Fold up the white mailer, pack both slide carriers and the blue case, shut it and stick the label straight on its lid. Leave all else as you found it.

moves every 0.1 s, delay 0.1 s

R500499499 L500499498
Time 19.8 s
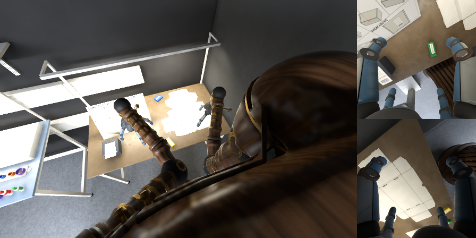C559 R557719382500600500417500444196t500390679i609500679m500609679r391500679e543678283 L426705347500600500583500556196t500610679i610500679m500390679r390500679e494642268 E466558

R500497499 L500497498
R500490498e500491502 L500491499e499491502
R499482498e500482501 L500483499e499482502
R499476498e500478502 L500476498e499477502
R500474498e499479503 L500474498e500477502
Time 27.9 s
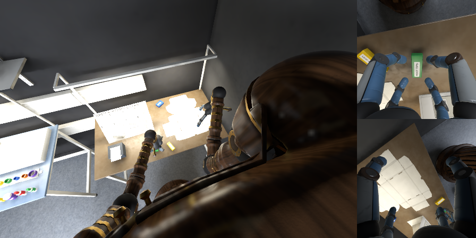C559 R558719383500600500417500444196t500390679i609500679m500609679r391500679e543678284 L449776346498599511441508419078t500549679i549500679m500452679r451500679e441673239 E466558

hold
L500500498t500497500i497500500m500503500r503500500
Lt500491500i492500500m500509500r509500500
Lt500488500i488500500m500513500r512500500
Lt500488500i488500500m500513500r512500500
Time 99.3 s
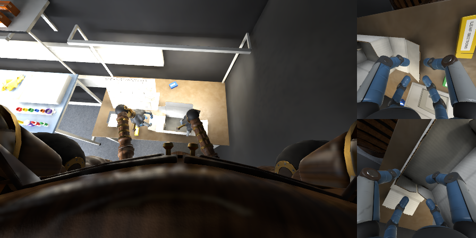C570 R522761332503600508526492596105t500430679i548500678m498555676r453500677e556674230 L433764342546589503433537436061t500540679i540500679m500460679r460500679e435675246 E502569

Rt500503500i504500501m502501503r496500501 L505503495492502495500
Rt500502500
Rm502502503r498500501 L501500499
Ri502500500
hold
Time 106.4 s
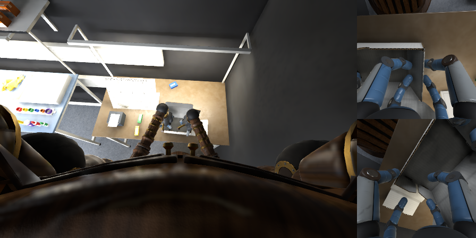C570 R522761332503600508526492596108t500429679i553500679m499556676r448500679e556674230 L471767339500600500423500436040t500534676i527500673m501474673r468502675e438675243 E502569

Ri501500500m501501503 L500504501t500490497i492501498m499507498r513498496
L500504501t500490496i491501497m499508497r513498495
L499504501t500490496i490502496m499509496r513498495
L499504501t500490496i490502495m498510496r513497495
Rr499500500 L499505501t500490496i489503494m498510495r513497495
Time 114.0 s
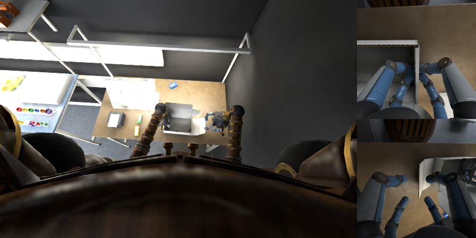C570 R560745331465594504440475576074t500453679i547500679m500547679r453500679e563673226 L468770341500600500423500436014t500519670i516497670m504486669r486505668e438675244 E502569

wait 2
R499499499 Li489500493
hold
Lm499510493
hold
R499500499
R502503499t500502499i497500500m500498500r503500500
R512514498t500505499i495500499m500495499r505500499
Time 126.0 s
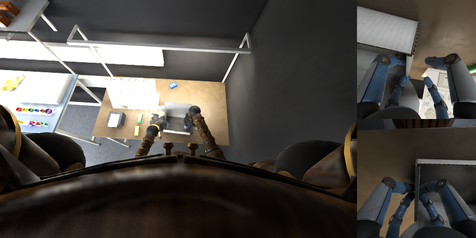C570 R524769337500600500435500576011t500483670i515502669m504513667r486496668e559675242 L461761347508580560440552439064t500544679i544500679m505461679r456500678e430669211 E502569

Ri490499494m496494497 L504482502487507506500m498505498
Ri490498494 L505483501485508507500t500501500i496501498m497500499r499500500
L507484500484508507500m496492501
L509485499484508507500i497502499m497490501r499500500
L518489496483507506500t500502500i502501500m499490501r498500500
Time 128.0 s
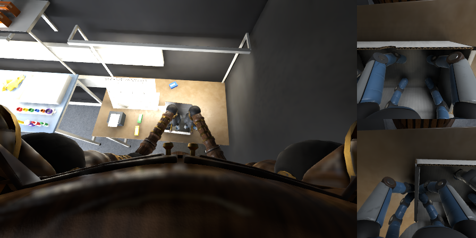C570 R524770338500600501435499576011t500483670i515502669m503513667r486496668e559675242 L486775342500600500422500438079t500550678i548501678m501452678r452501678e443675253 E502569

R503498504503499500500 L499513497i483499495m499517495r517499495
R503497505504499500500 Lt500490498i492500498m500509498r507500498
R503496505506499499500t500506498i484498491m497487494r511503495 Lt500497500i503500501m500497501r496500501
R502494503509498498500r512503495 Lt500502502i508500503m500492503r491500503
R502492501512497498500t500507498m497487493r512503494 Lt500505503i510500504m500489504r490500504
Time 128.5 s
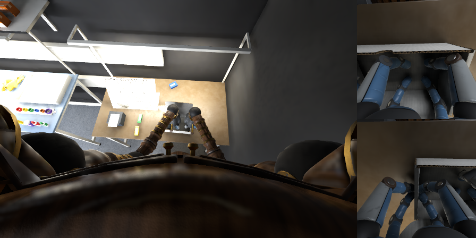C570 R525769339502599510433493574011t500483671i514502670m503513669r487496670e560675237 L486776341498600499422498437054t500540675i534500674m500466673r465500674e443674253 E502569

R502491500513497498500t500505498i486499492m497489493r510503494 Lt500506503i511500504m500489504r490500504
R503491500514497497500t500502499i494499496m499495497r504501497 Lt500507504i511500504m500489505r490500504
R503491501514497497500t500500499i499499499m500498499r500500499 Li512500504m500489504r489500503
R503490502514496498500i499499499m500499499r499500500 Lt500508503m500489504r490500503
R504492501514496498500i496499498r500501500 Li509500503r491500503
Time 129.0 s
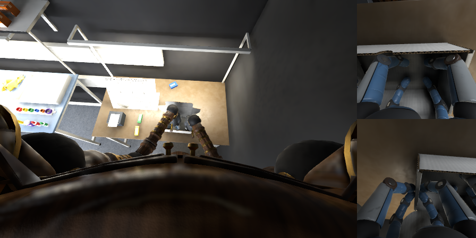C570 R526765341504594534428479567012t500483671i519503673m505514671r487495670e564673225 L487776342499600500422499437060t500540676i539500675m500461675r460500676e443674253 E502569

R504493500513498498500t500499500i496499497r500501500
R504494500511501499500m498499498r499500500 Lt500508503m500491503
R505493500510502500500t500492502i503497497m497507500r490500502
R505494499509502500500t500493504i503496500m495509503r491501505 Li509500503
R505494499509502499500t500488504i509495501m494517505r486502505
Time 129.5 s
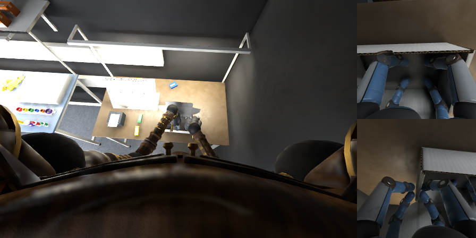C570 R527762342505586551428468562025t500477673i527505674m504521672r480496672e567671216 L487776342499600500422500437062t500541676i540500676m500459676r459500676e443674253 E502569

R505495498509502499500t500492504i508494502m495516506r489502505 Lr492500503
R505496498509502500500t500487503i514493502m499515504r484502504 Lm500492503
R504496498509502500500t500487503i517492502m500512503r485502503 Lt500508503
R503498497506505503500t500489502i516491502r488502502
R504501496503509507500i512493502m500505501r493501501
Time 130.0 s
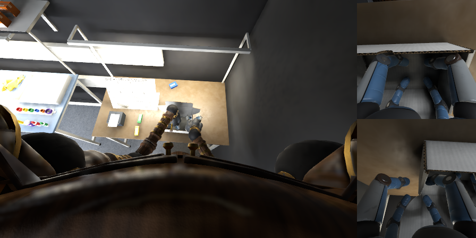C570 R529759342507577563432457560064t500458678i547500678m500541678r460499678e567669210 L486776342500600500422500437063t500541676i541500676m500459676r459501676e442674253 E502569

R505503496501512510500
R505504496500513510500t500499500i502497501
R503502498500509507500i499497500
Ri497498500
Ri495499500r499500500
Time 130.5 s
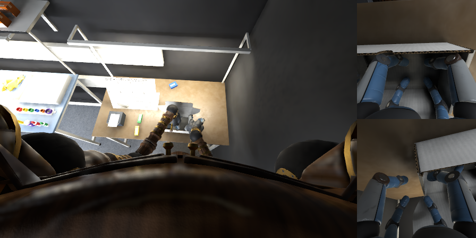C570 R531761340507578562451449570068t500456679i552497679m500544678r457500678e565669208 L487775342500600500422500437063t500541676i541500676m500459676r459501676e443674253 E502569

Ri494500500
Ri493500500
R500501502500500500500i492500499
R501501504500500501500i491501499
R502501506i491501499
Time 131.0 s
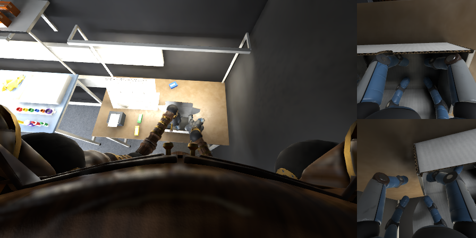C570 R531761341506578562451448570068t500456679i548498680m500544678r456500678e565669208 L487775342500600500422500437063t500541676i541500676m500459676r459501676e443674253 E502569

R503501506500500501500
R503502506500500501500i492500498
R503504505499500501500
R502506503498501501500i493500498
R501507502498501500500
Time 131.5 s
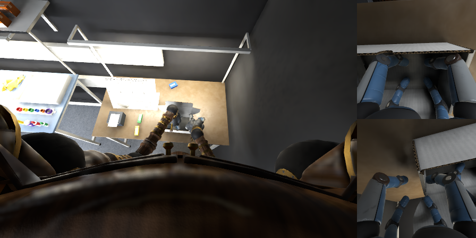C570 R531762343504579561452448571068t500456679i544500679m500544678r456500678e565670211 L487775342500600500422500437063t500541676i541500676m500459676r459501676e443674253 E502569

R501508501498500500500
R502510501497500500500
R503512501496501500500m502498501
R503514502495501499500i498499500
R503513501495501499500i499498500m503495501
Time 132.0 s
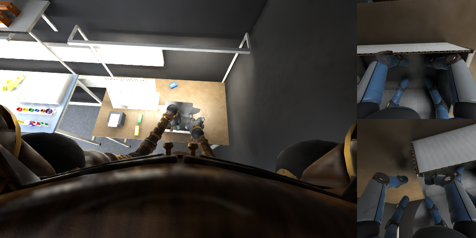C569 R531764344503580560453448572074t500456679i541501678m498549678r456500678e565670213 L487776343500600500422500438063t500541676i541500676m500459676r458501676e443675254 E502569

R504512501i500498500m503493501
Ri501498500m504491501
Ri502499500m504489500
Rm504487500
R504511501494502498500i502499500m503484498
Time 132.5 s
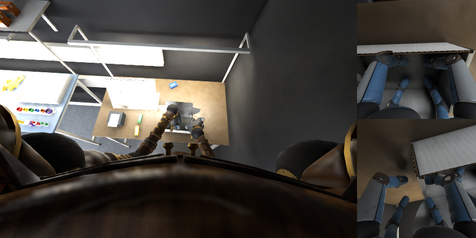C569 R531765344502580560453448571077t500456679i542500678m500552680r456500678e565670213 L487776343500600500422500438063t500541676i541500676m500459676r458501676e443674254 E502569

R504514501493502498500m502483498
R504515501m502482498
Ri501501500m503481498
Rm503480497
Rm504478497
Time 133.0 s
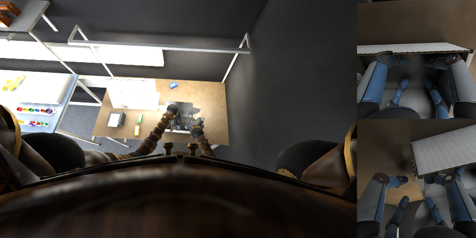C569 R531765345502580560453448571076t500456679i544500678m499551680r456500678e565670214 L487776343500600500422500438063t500541676i541500676m500459676r458501676e443674254 E502569

Rm504477496
R505510499494502498500m504476496
R505504499497501497500m504475495
R504498499499501497500m504474494
R503493497500501498500m502475493
R503493497500501498500m500478492
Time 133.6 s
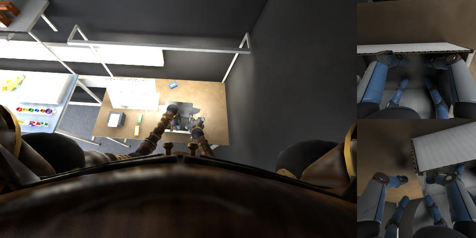C570 R531762344503578562452446570064t500456679i547502679m505539680r456500678e565669210 L487775342500600500422500437063t500541676i542500676m500459676r458501676e442674253 E502569

R503495498500501498500
R502498498i495497499m497491495
R501500498500500499500i494497499m497498498
R501501499m497503500
Ri493496499m498514504
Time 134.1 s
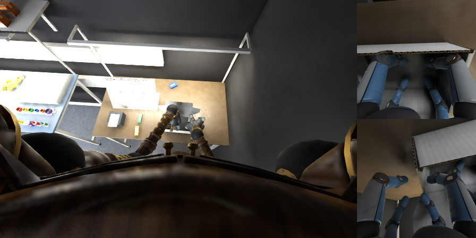C570 R531761343505577563452446569052t500456679i547502679m501528674r456500678e565669209 L487775342500600500422500437063t500541676i542500676m500459676r458501676e442674253 E502569

Rm499516505
Ri493496498
Ri493496498m500507502
Ri492496498
Ri492496498
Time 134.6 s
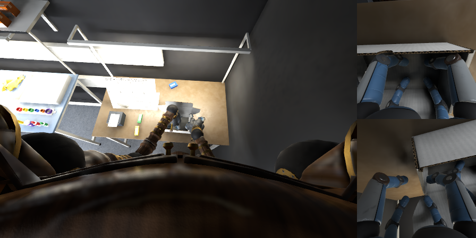C570 R531761343505577563452446569068t500456679i546501680m500544679r456500678e565669209 L487775342500600500422500437063t500541676i542500676m500459676r458501676e442674253 E502569

Ri492496498
hold
Ri492496497
hold
R501500499499499499500
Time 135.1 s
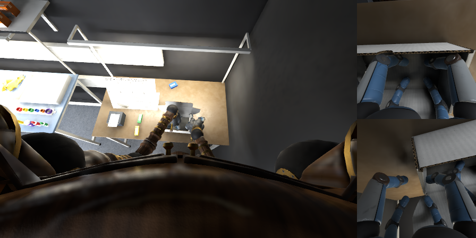C570 R531761343505577563452446569069t500456679i545500679m500544679r456500678e565669210 L487775342500600500422500437063t500541676i542500676m500459676r458501676e442674253 E502569

R500502500498497497500
R500504501497496497500
R500506500497497498500
R501507500497499499500
R501508500497500500500i497496499
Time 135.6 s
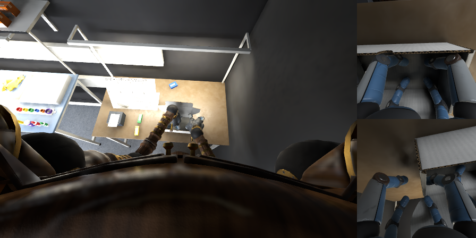C570 R531763344504580560448451569070t500456679i540500677m500545679r456500678e565670212 L487775342500600500422500437063t500541676i542500676m500459676r458501676e442674253 E502569

R502509500497500500500i499497500
R502512500496500499500i500497500m500498500
R503513500496500499500i501498501
R503510500i502498501m501494500
Ri502499501m499491499
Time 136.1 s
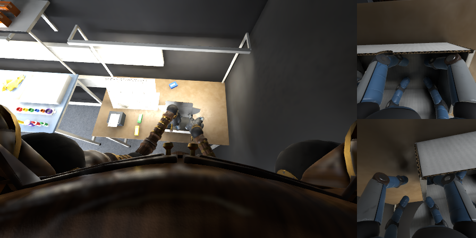C570 R531766344504582558447453570075t500456679i541499678m502550680r456500678e565671214 L487775342500600500422500437063t500541676i542500676m500459676r458501676e443674253 E502569

Ri502499500m497490498
Ri502500500m497490498
R502500499m496489497
R502495499501501499500i501501500m495488497
R502490498503501499500
R502487498505500499500i501502501m494488497
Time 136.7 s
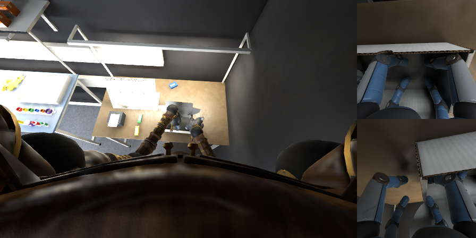C570 R531765344504581558447453570071t500456679i545499679m503547680r456500678e565670213 L487775342500600500422500438063t500541676i542500676m500459676r459501676e443674253 E502569

R502488498505500499500m493490497
R502492498i496500499
Rm500502500
R500499500501500500500i494498498m503507501
Ri493498498m503507502
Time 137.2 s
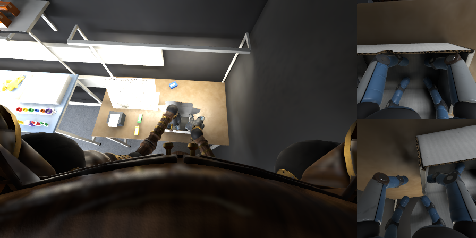C570 R531761344505578562446449568063t500456679i548501680m497538677r456500678e565669210 L486775342500600500422500438063t500541676i542500676m500459676r458501676e442674253 E502569

hold
Ri493498498
R501500499500501501500i492498498
R501502498499504503500i492497498m500501500
R501505498499505503500i491497498
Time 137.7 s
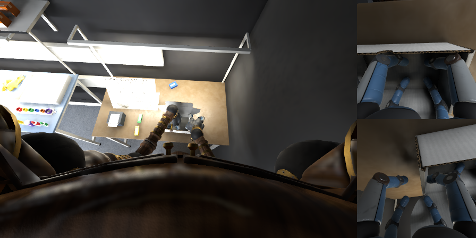C570 R531761343505578563448448568068t500456679i547501679m500543679r456500678e565669210 L487775342500600500422500438063t500541676i542500676m500459676r458501676e442674253 E502569

R501507498498503502500
R501508499497501501500
R501509500497501500500
R502510500496501500500
R502513501495501500500i499497499
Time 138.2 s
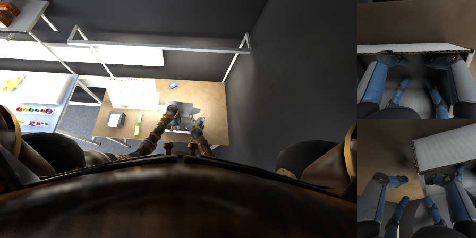C570 R531763343505580560453449572071t500456679i540500678m499546678r456500678e564670212 L487776342500600500422500438063t500541676i542500676m500459676r458501676e443674254 E502569

R502514501i500497500m501497501
Ri502497500m502495501
R504512500495501499500i503498501
Ri503499501m504491501
Ri503500501m504489501
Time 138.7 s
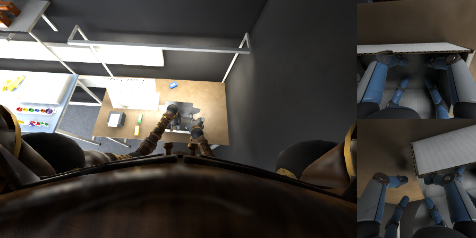C569 R531764344503580560454448572076t500456679i542498678m498552679r456500678e565670213 L487776343500600500422500438063t500541676i542500676m500459676r458500676e443675254 E502569

R503512501i502502500m504487500
R503514501494501499500i502502500m504485499
R503516501493501499500m505483499
Rm505481498
R504515501493502498500m505480497
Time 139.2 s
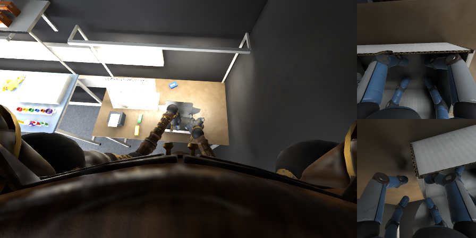C569 R531766344502581559454448572078t500456679i544500678m502553681r456500678e565670214 L487776343500600500422500438063t500541676i542500676m500458676r458500676e443675254 E502569

Rm499480495
Rm498483495
R503501499498500498500m496484495
R502498499499495495500m494485495
R501496500500490492500m492486495
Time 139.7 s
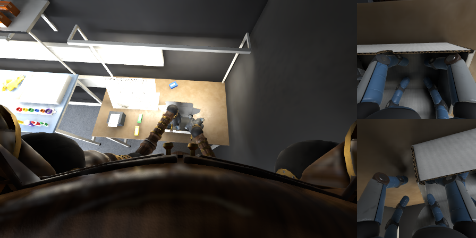C570 R531768344504583556451453573068t500456679i545500678m510544680r456500678e564671215 L487775342500600500422500438063t500541676i542500676m500459676r459500676e443674253 E502569

R500494501501488490500m492487495
R499493502502488490500m492489496
R499491501503489492500i499500500m491492497
R500488500504491493500i498500500m490495498
R501485498506496496500i497499500m490498498
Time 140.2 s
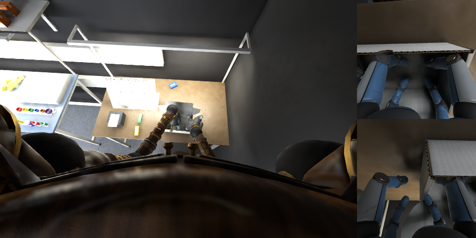C570 R530764345505580560430460559060t500456679i547501679m503536677r456500678e567670214 L487775342500600500422500438063t500541676i542501676m500458676r459500676e443674253 E502569

R502486498507501500500i496499499m491500499
R503493497504506505500i494498499m499506501
R504498498501510508500m505509503
R505501497499512510500i493497498m506508502
R504502498498511509500i491497497m504505501
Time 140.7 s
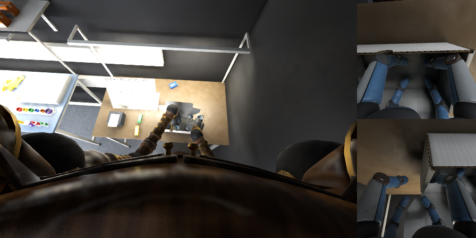C570 R531760344505576564438452562065t500456679i549501680m497540678r456500678e566669210 L487775342500600500422500438063t500541676i542501676m500458676r459500676e442674253 E502569

R502501499499506505500m502503501
R501500499i490497497
Ri490498497
Ri489497497
hold
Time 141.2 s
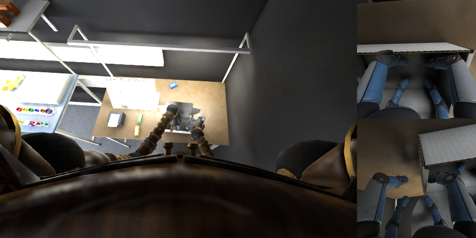C570 R532760343505577563447449567069t500456679i548501680m500544679r456500678e565669209 L487775342500600500422500438063t500541676i542501676m500458676r459500676e442674253 E502569

Ri488497496
hold
Ri488497496
Rt500497500i490497496m500503500r497500500
R502503500505501500500t500496500i492498496m500504500r496500500
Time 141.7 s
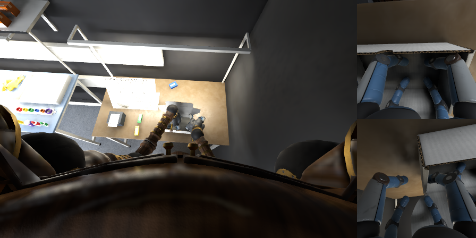C570 R532760343505577563446449567069t500456679i546500679m500544679r456500678e565669209 L487775342500600500422500438063t500541676i542501676m500459676r459500676e443674253 E502569

R503506500510502500500t500498500i491498496m500502500r498500500
R503508499512503501500t500495500i498499498m500505500r495500500
R503508500512503500500i500497499
R504506500507500498500i501496500
R505502499501497497500i501496500
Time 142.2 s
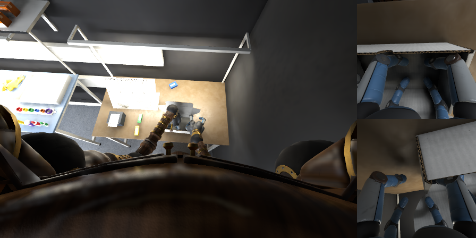C570 R533763344507566575450437560082t500449679i546501677m500551679r450500679e560668206 L487775342500600500422500438063t500541676i542501676m500458676r459500676e443674253 E502569

R505500499i501496500
Ri500495500
Ri499494500
Ri499493501
R502502499499500499500
R503503500493500499500i498493500
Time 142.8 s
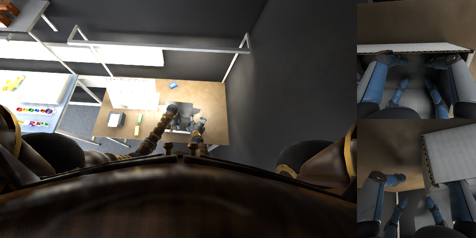C570 R534763344506566575447438558083t500449679i552501679m500551679r449500679e561668205 L487775342500600500422500438063t500541676i542501676m500458676r459500676e443675253 E502569

R503504500486499500500
R502506498483499501500i497493499
R501507498484499501500i496492499
R501509497485499500500
R501511496486499500500i495492499
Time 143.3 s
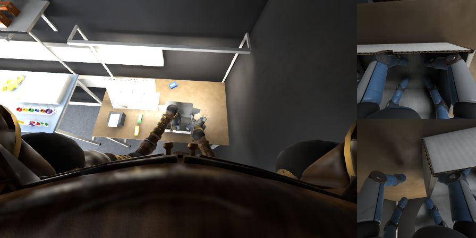C570 R534765343504581559448451571084t500449679i554502679m495552678r449500679e566670213 L487776342500600500422500438063t500541676i542501676m500458676r459500676e442674253 E502569

R501511497490499499500i494492499m505499501
hold
Ri493493498m511497502
R502511498m513496502
Ri493493498m514496503
R502509499500500497500m515495503
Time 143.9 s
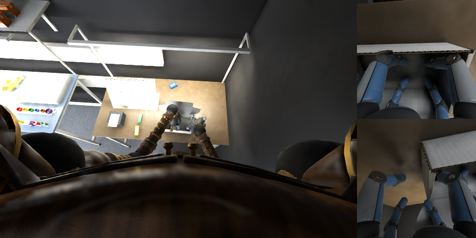C569 R534765343503584554449455573086t500449679i553500679m492554677r449500679e566670214 L487776342500600500422500438063t500541676i542500676m500458676r459500676e443675254 E502569

R502507499506499496500m516495503
R502505500509499495500i492494498m514495502
R502503501511499495500i491494498m514496500
R501500501513499496500i489495498m515497499
R500499501513498496500i487496498m515499499
